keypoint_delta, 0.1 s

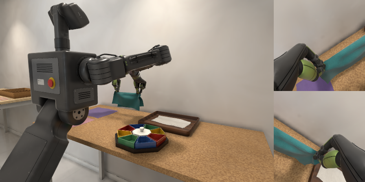R 10 187 1188, -1 100 9, 52 -7 85, 0, tips 14 51 120, 22 43 123, 6 58 125, -10 43 56, -22 42 51. L -154 187 1293, 9 100 2, -53 7 -84, 0, tips 17 -37 123, 22 -44 124, 6 -46 125, -10 -43 56, -22 -41 51. Base. Camera 386, 0 14 99, 100 -1 0

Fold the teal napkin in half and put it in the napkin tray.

R498500502500500499500500499t506523486i496488493m500485492r500500500l500500500 L498501502500500500500500500t503469485i495513492m498516489r500500500l501501501 B500500500
